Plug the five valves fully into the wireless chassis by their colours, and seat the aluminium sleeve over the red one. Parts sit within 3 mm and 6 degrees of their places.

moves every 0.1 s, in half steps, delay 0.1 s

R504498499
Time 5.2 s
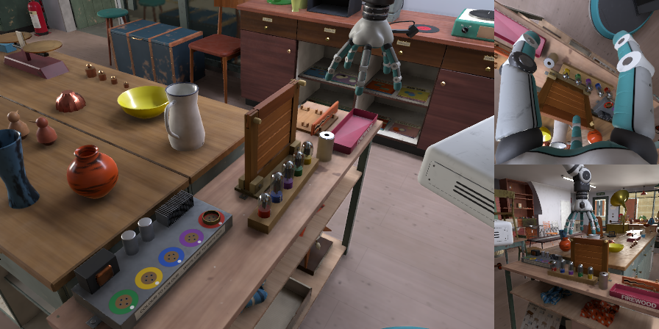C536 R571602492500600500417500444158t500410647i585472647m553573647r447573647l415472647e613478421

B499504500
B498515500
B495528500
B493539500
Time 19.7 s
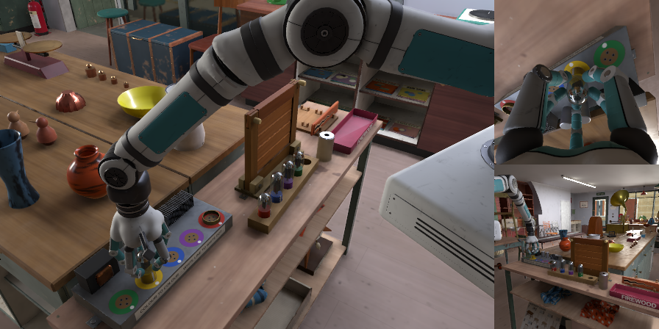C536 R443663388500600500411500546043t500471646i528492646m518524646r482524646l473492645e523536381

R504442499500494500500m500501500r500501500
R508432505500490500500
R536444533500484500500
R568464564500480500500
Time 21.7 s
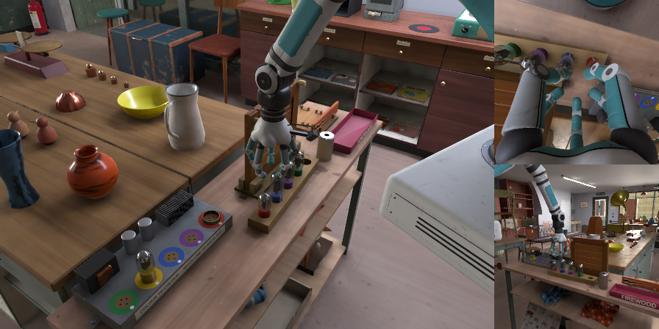C536 R514650458500600500405500468048t500468647i530490647m519526646r482526646l470490646e557504419

R516508513500494500500
hold
hold
hold
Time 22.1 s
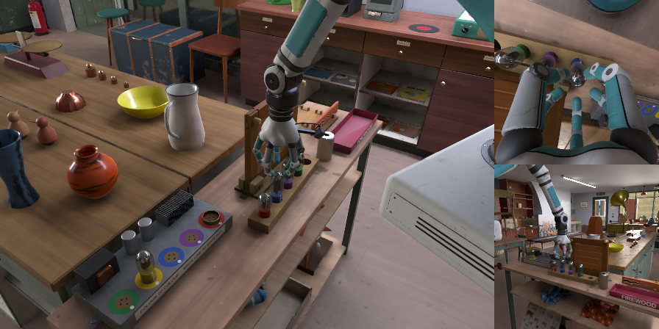C536 R516652460500600500406500465048t500468647i530490647m519526646r482526646l470490646e558505421

hold
R504512499
R504528499
R502538499
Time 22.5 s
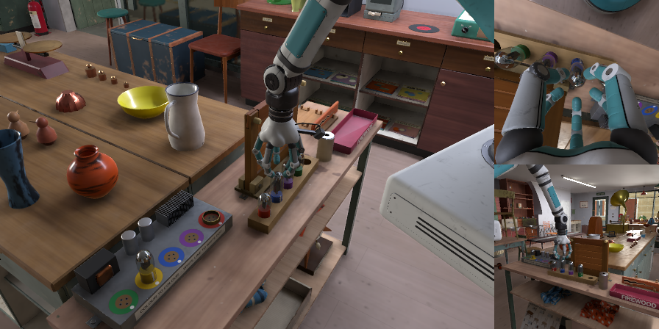C536 R516653460500600500406500465048t500468647i530490647m519526646r482526646l470490646e557505421

R502538499
R502528499
R502516499
R502506499
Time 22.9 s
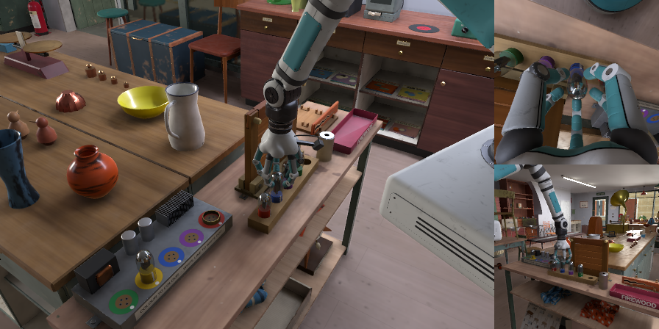C536 R516661460500600500406500465048t500468647i530490647m519526646r482526646l470490646e554511424

hold
hold
R504500499t500502500i498500500r500499500l501500500
Rt500505500i495501500m498497500r502496500l504501500
R502500499t500505500
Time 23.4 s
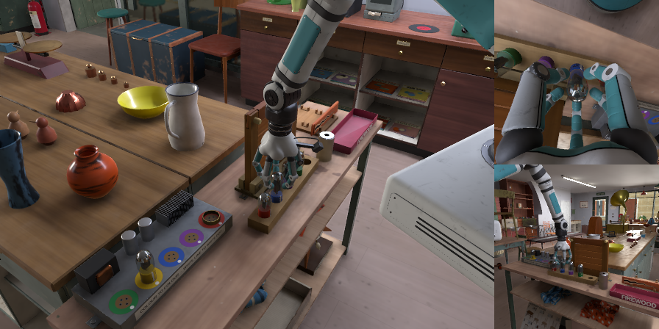C536 R516662460500600500406500465047t500469647i529490647m519526646r482525646l471490646e554512424

Rt500505500i495502500m498497500r503497500l504501500
Rt500505500i495502500m498497500r503497500l504501500
Rt500505500i495502500m498497500r503497500l504502500
Rt500505500i495502500m498497500r501498500l504502500
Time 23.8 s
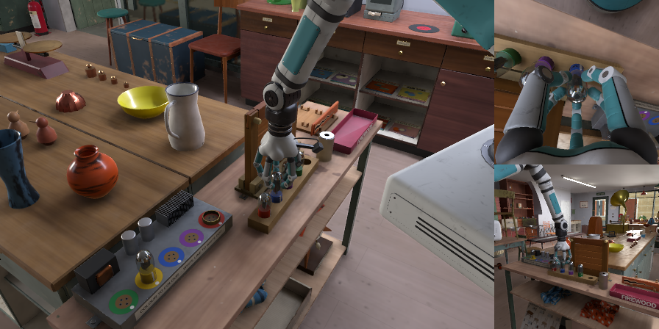C536 R516662460500600500406500465036t500476647i524492647m516522646r485522647l475492646e554512424

Rt500500499i500500499m498497500r499500499l504502500
R504486499t500508496i488503494m494492496r507490495l510503496
R504470499t500523486i468510478m482475481r520472480l530509480
R503450501500498500500t500535474i455514459m473463461r528461461l543514460
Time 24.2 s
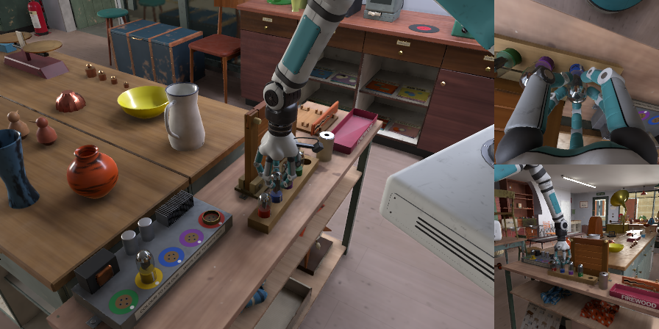C536 R516661460500600500406500465034t500477646i523493647m515521647r485522646l477493647e554511424

R500432500t500538470i452515452m472461455r529459454l546515453
R492412490500496500500m472461456r529460455l545515455
R479402478500494500500
R456418459500492500500t500536471l544515456
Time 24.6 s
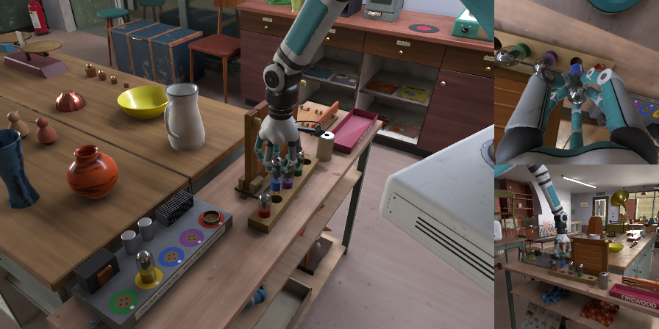C536 R515645459500600500407500463030t500479645i522494646m514519645r486520646l479493645e560499416

R437444441500492500500
R423470429500492500500
R418488426500492500500
R417504425498492501500
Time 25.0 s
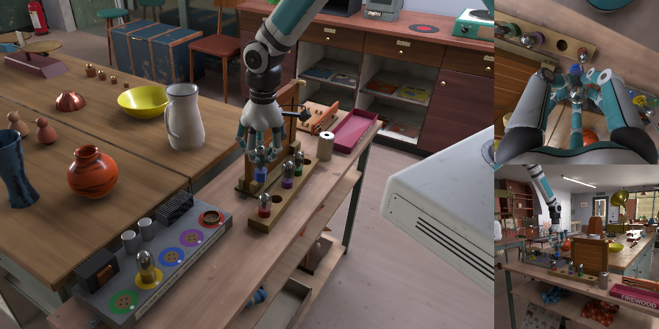C536 R502635448500600501409500458030t500479645i522494646m514519645r486520646l479493645e558496408

R419510424498492501500
R420516426498492501500
R420520426501492502500
R420524426501492502500t500536472i452513454r530460455
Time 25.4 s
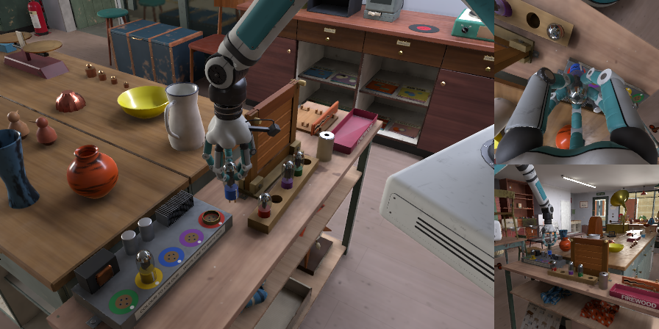C536 R482638430501600500412501452030t500479645i522494646m514519645r486520646l479493645e546503400

R420526426499492503500
R423530427498492501500
R424532431498494501500
R434530440501494502500
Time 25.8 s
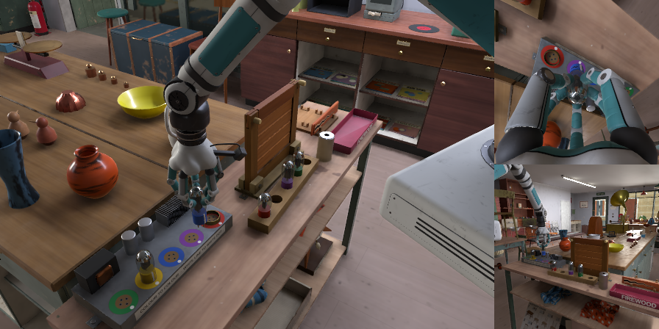C536 R464644414501600500415501447030t500479645i522494646m514519645r486520646l479493645e535514393

R446526450501494502500
R465520464499494503500
R478514476
R489506489
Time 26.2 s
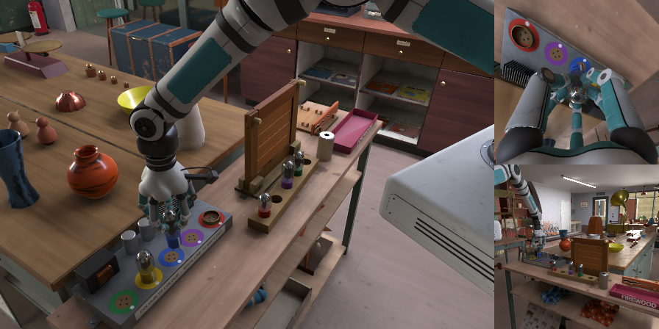C536 R453650405500600500417500444030t500479645i522494646m514519645r486520646l479493645e529521389

hold
hold
hold
R504506500500498500500
R503514501
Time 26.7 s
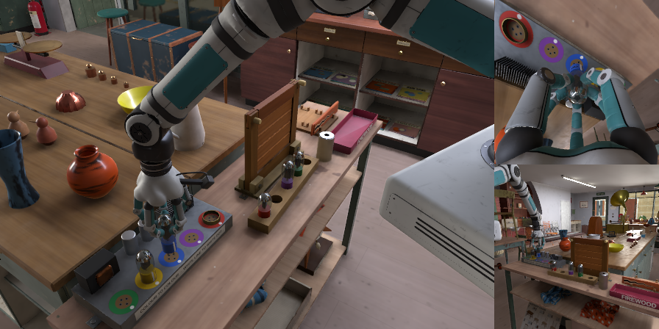C536 R452651404500600500417500444030t500479645i522494646m514519645r486520646l479493645e529522389

R502520499500498500500
R502520499
R504520499
R504520500
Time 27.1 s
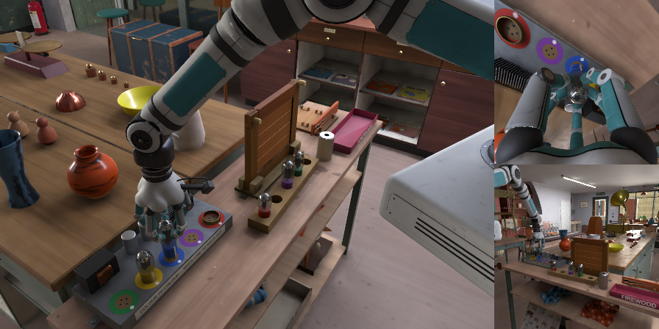C536 R452655404500600500418500442030t500479645i522494646m514519645r486520646l479493645e528525389

R506524500
R506524500
R506524498i452512454m472461456r529460455l544516456
R507526497t500536471i453514453m472462457l544515456
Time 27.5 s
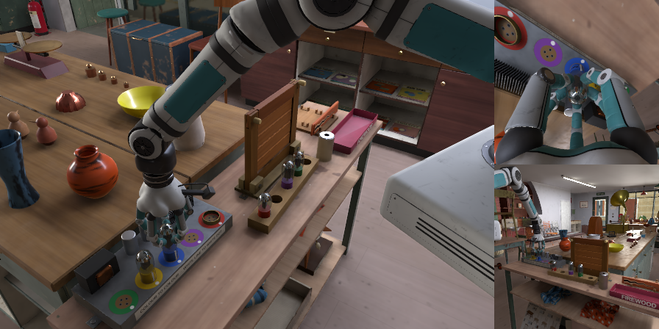C536 R452658404499600500418499442030t500479645i522494646m514519645r486520645l480493645e527527389

hold
hold
R504514499
R502502499
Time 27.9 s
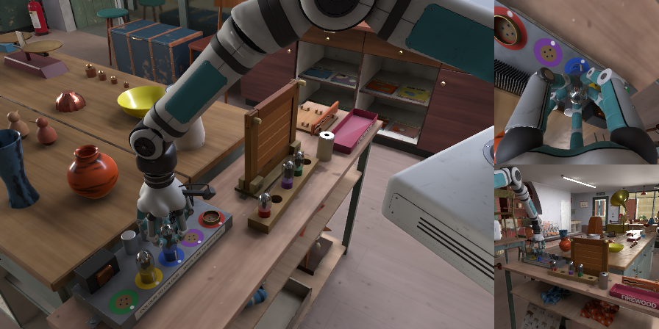C536 R452658404499600500418499442030t500479645i522494646m514519645r486520645l480493645e527527389

R502498499
R504494499
hold
R504494499
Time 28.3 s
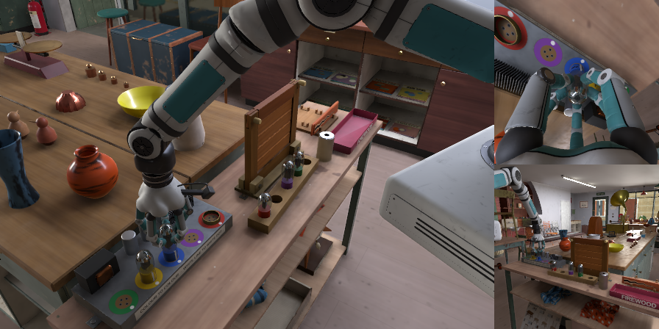C536 R452658404500600500418500442030t500479645i522494646m514519645r486520645l479493645e527527389

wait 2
R502498499t500520488i471509481m483476482r517475482l527509482
R502502499t500500499i499500500m500499500r500499500l501500500
Rt500499500i500500501m500500501r501500500l500501500
R504504500i500500499m500501500r500501500l500501500
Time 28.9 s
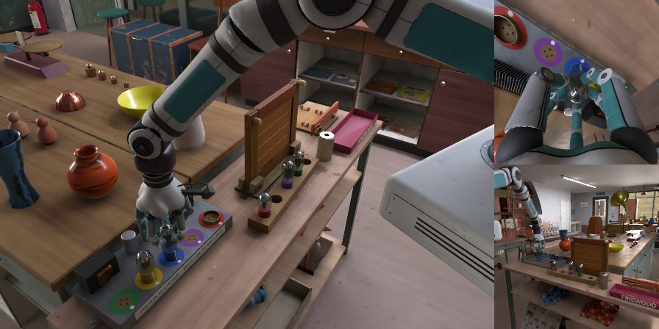C536 R452658404500600500418500442033t500477646i523493647m515520646r485521646l478492646e527527389

Rt500501499i500501499l500501499
Rt500500499i500500499m500500499l500500499
Rt500495499i504499499m502503499r498503499l496499499
R504498499t500492501i506497500m504505500r496505500l493498500
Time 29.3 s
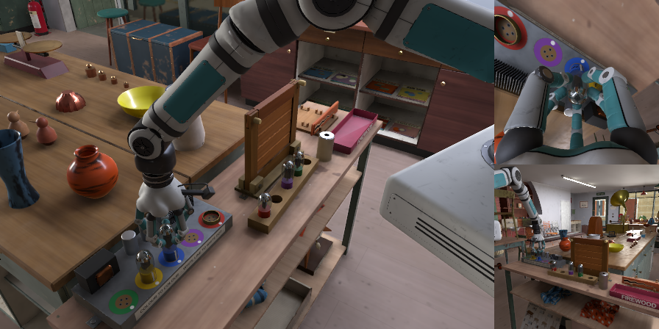C536 R452658404500600500418500442035t500477645i524494646m516522646r485522646l477493645e527527389

R504484499t500493501i506497500m504506500r495505500l493498501
R504464499t500496501i503498501m502503501r498502501l496499501
R503444501500496500500t500499501m500500501r500499501
R511436500500490500500l500500501
